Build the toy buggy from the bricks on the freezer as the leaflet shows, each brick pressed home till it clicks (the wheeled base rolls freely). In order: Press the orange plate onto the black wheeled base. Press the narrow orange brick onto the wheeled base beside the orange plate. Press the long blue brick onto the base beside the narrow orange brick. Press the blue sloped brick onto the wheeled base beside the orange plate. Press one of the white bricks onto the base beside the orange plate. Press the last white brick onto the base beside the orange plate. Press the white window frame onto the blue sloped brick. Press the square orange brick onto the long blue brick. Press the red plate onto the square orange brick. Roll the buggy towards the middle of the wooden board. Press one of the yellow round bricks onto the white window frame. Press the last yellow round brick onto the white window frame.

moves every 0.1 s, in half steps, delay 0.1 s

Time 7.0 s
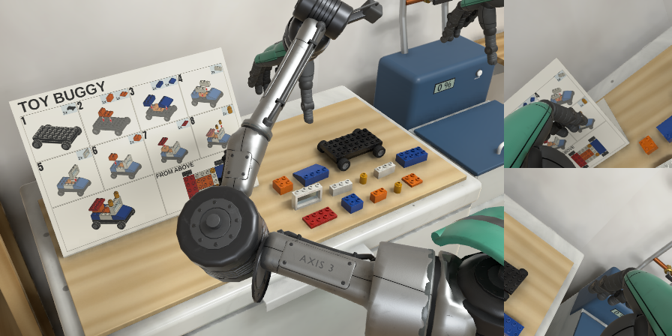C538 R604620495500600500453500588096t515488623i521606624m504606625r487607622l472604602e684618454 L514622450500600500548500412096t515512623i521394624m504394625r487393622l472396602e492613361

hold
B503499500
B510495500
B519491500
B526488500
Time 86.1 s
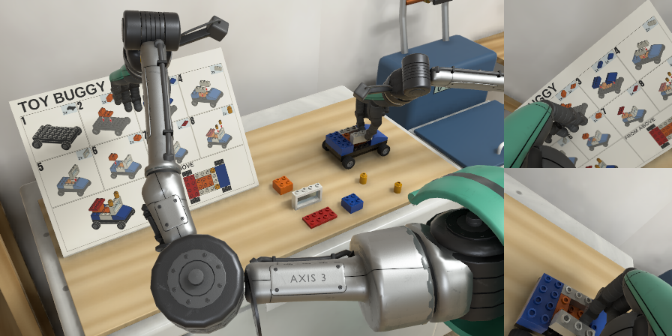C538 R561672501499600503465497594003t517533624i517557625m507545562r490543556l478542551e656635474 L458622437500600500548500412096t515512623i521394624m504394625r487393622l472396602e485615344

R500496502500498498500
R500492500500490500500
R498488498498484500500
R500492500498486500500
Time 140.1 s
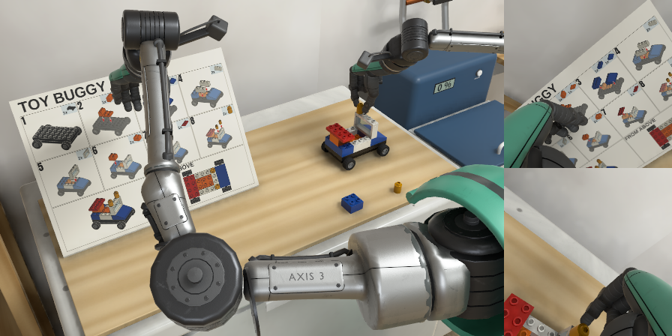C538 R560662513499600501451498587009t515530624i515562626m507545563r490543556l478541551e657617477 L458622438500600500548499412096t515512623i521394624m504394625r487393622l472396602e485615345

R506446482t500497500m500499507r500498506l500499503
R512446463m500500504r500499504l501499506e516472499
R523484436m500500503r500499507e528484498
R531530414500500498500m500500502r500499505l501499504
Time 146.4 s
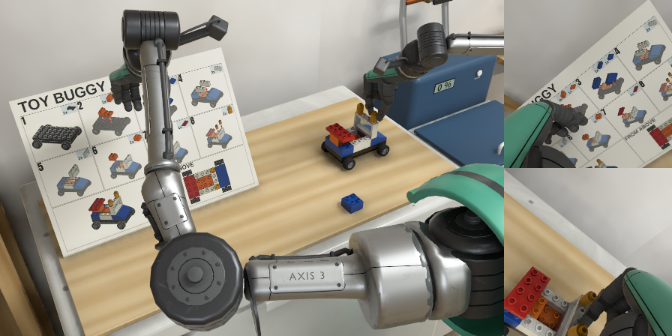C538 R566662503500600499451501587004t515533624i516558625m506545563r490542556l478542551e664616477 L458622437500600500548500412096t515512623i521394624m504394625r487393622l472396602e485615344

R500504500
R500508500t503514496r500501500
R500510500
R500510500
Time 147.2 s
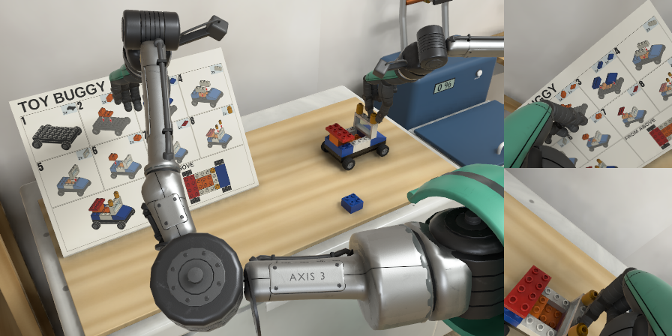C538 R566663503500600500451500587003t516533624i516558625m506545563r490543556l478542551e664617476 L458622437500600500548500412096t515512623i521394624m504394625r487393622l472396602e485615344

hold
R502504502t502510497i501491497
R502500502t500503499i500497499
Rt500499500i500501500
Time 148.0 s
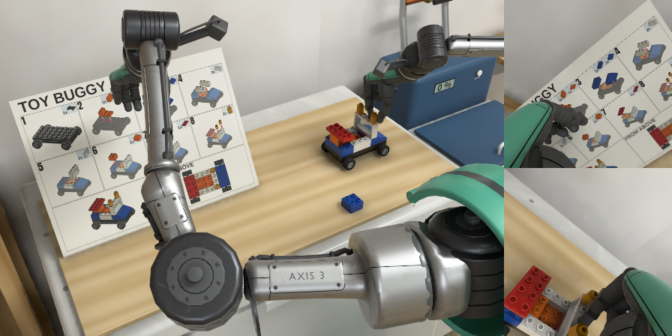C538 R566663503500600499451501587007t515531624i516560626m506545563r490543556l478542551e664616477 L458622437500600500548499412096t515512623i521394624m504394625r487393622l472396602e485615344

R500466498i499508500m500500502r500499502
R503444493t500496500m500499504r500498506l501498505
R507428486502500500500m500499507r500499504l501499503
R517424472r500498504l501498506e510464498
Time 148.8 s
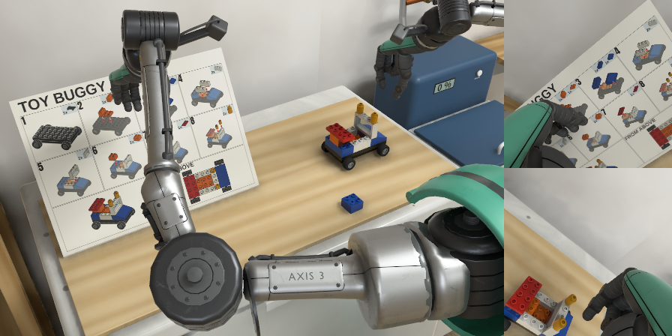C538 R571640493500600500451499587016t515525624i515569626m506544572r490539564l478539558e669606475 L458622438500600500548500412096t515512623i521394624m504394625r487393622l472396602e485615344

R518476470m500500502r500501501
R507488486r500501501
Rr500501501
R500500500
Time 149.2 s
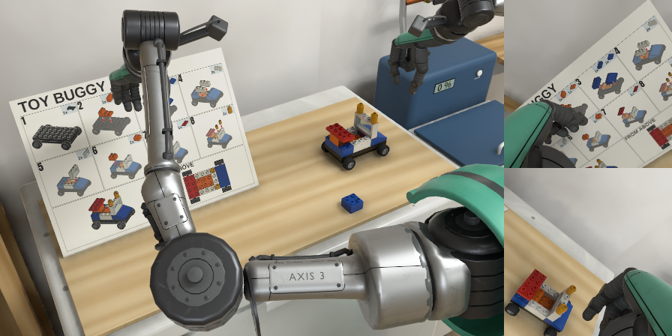C538 R574635488500600500450500587016t515525624i515569626m507543574r490540565l478539559e670605475 L458622437500600500548499412096t515512623i521394624m504394625r487393622l472396602e485615344

hold
hold
hold
hold
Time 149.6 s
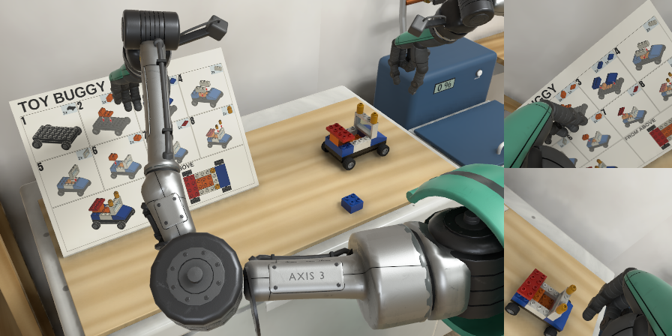C538 R574635488500600500450500587016t515525624i515569626m507543574r490540566l478539559e670605475 L458622437500600500548500412096t515512623i521394624m504394625r487393622l472396602e485615344

hold
hold
hold
hold
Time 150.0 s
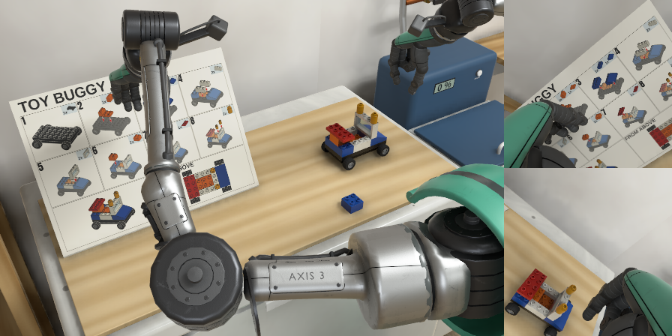C538 R574635488500600500450500587016t515525624i515569626m507543574r490540566l478539559e670605475 L458622437500600500548499412096t515512623i521394624m504394625r487393622l472396602e485615344

done
